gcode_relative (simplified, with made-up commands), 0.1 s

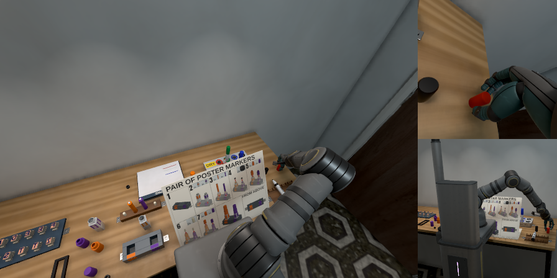R 366 -441 34, 0 0 -100, 79 -61 0, 32, tips 13 17 104, 20 61 105, 6 62 105. Base. Camera 15 127 763, 67 -27 -69, -38 -93 0

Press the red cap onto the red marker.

G91 G1 X0.0 Y0.0 Z0.0 A0.0 B0.0 C0.0 S31.1
M100 (thumb) -0.3 1.6 0.4
M100 (index) 0.0 -1.5 0.0
M100 (middle) 0.0 -2.1 0.2
